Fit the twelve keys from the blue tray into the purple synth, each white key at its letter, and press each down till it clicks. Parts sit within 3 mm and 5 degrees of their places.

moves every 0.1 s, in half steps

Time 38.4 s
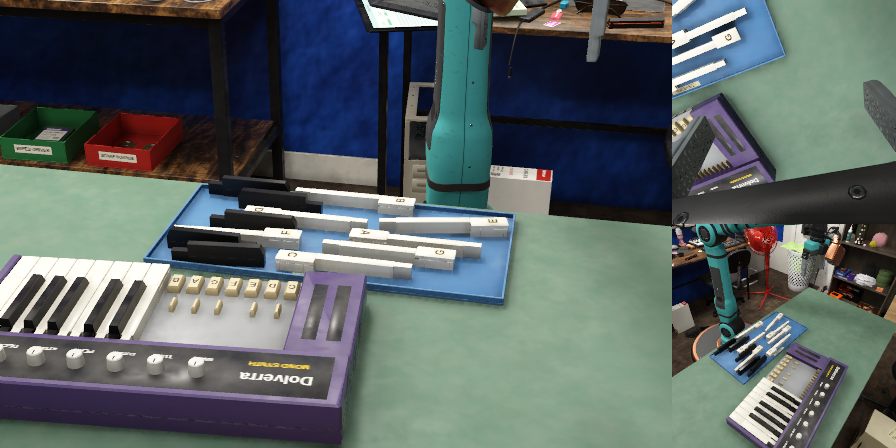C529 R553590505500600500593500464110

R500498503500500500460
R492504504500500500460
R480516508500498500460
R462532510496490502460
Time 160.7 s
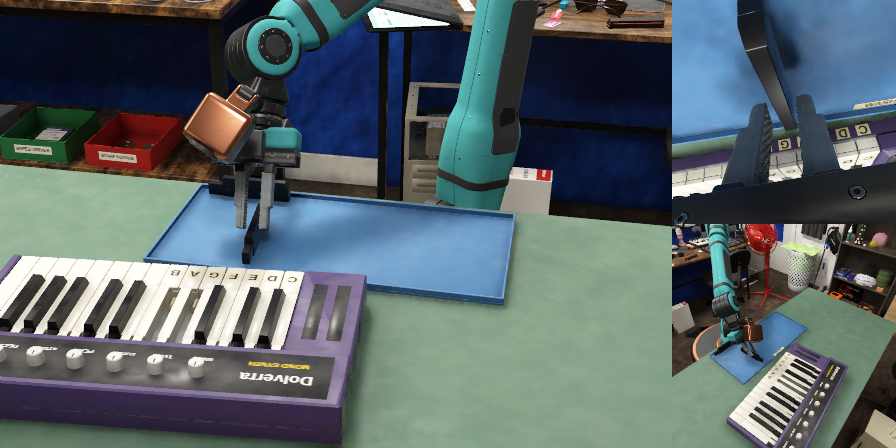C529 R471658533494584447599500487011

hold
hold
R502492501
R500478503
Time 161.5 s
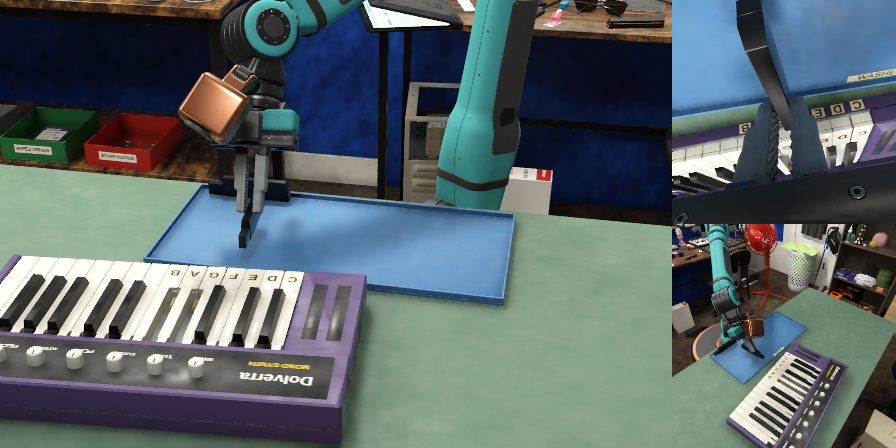C529 R470650530494584446599499487010

R475454410
R470462389499500502500
R468470378
R468476375
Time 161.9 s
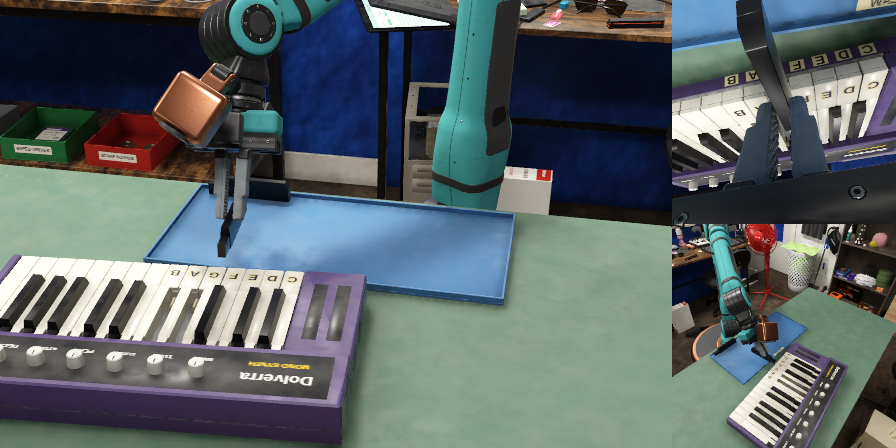C529 R466645515494584447599500487010

R468480375
R469486376
R470490382
R473494388
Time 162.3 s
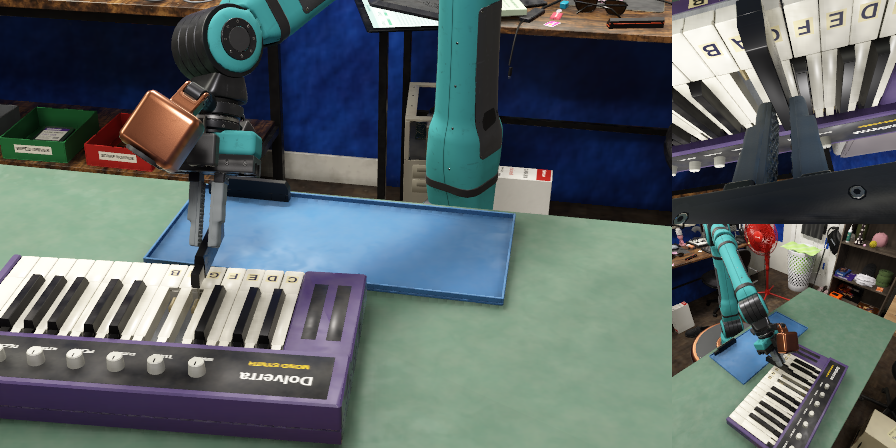C529 R460643492493584447599500487010

R475498402
R479502417
R484508435
R490512452
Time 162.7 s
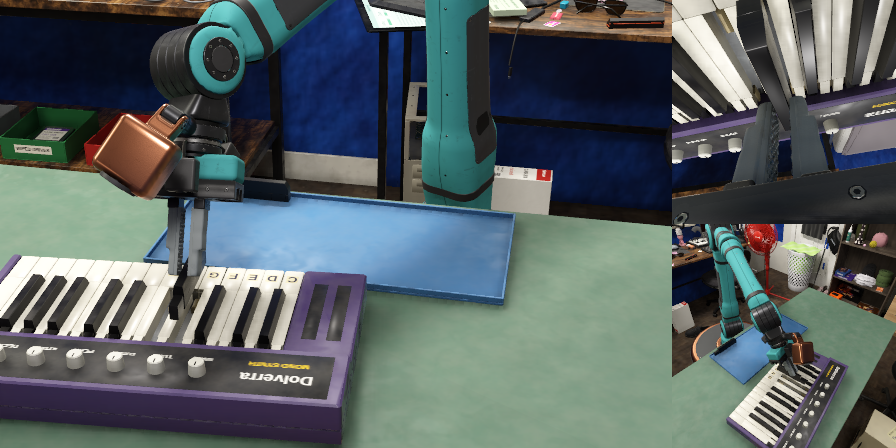C529 R456644479493584446599500487010

R495512469
R497508483
hold
hold
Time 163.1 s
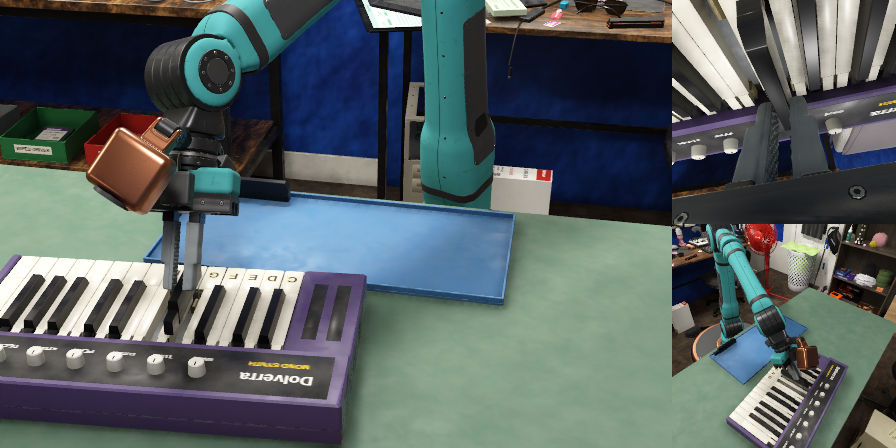C529 R456645475493584446599500487010

hold
R503504500
R502512497497502500500
R502518497
R501520498
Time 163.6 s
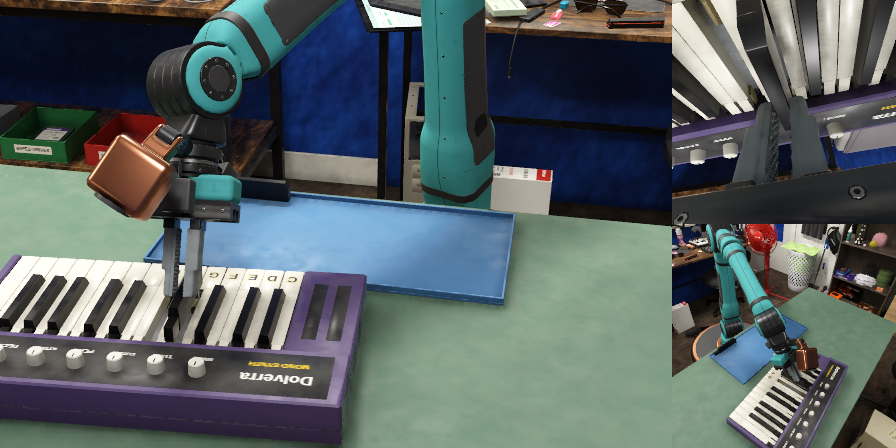C529 R456648475493583445599500487010

R502520501
R502522501
R502524501
R502524501
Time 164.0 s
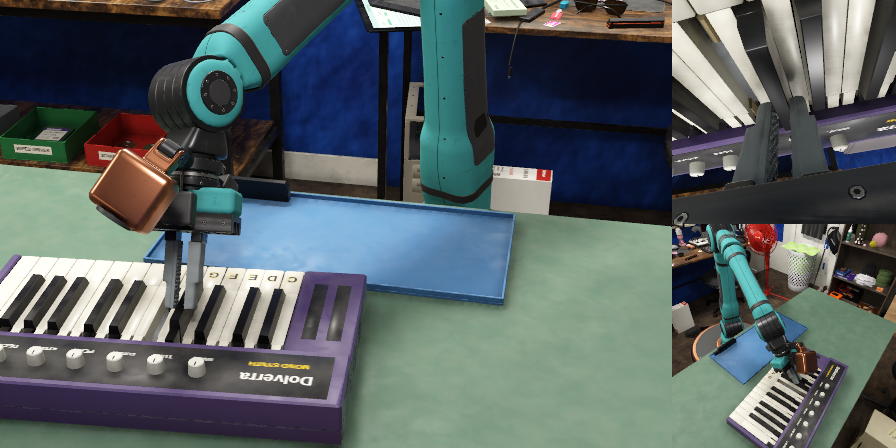C529 R456651475493583445599500486010

R502522501
R502520501
R500522500
R501522498
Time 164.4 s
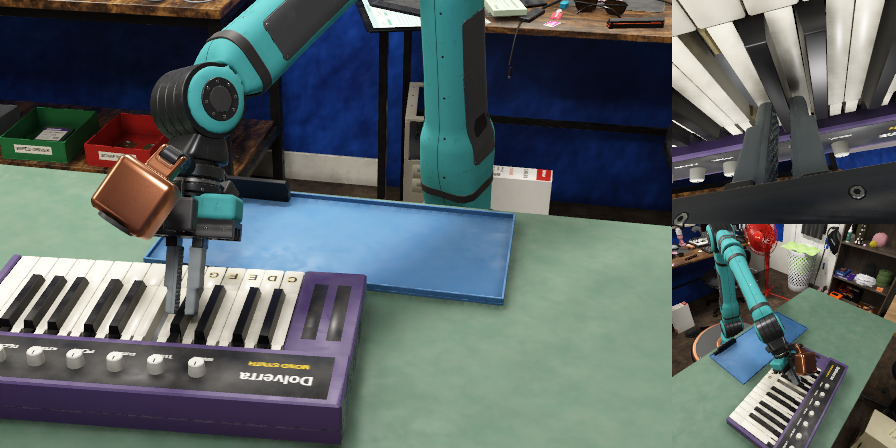C529 R456653475492583444599500487010

hold
hold
R502504501504500498500
R502496501
R502494501506500499500
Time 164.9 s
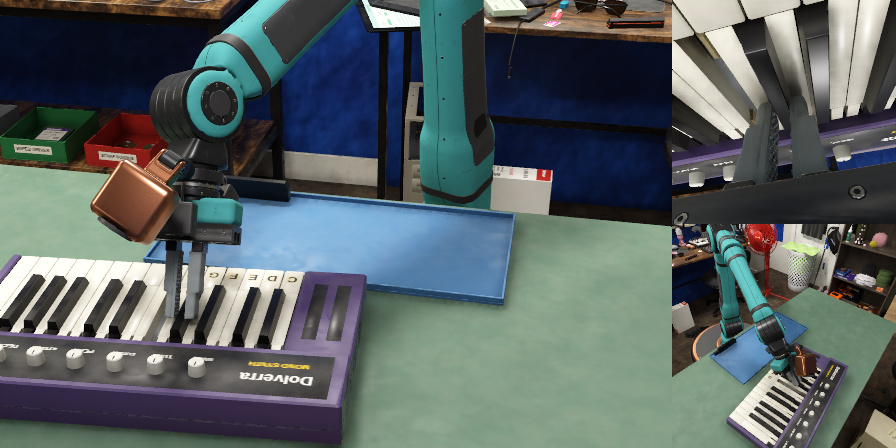C529 R456654475493583445599500486010

hold
hold
hold
hold
R502494501500500500510
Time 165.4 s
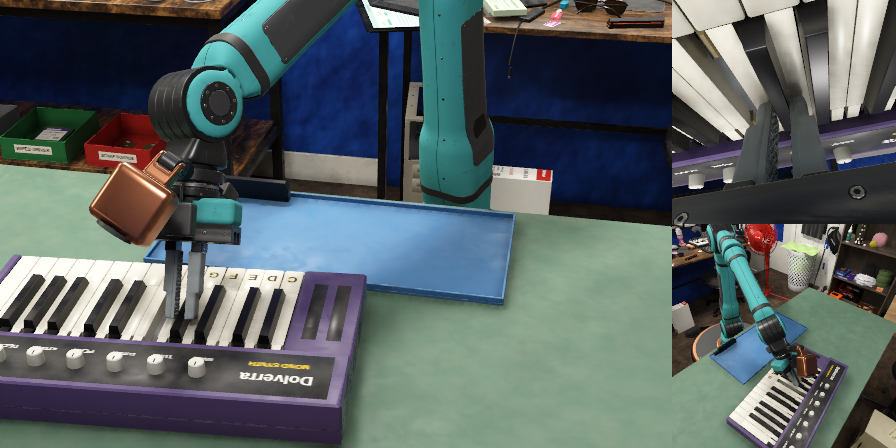C529 R456654475493584447599500486010

R502494501500500500506
hold
hold
R502488504
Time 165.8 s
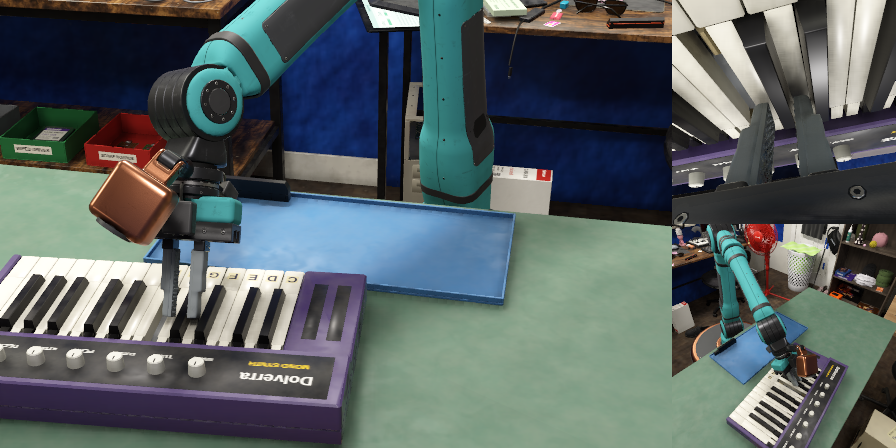C529 R456654475493584447599500486016

R503470509
R508462530500504500500
R517470560500514500500
R524484592500534500500
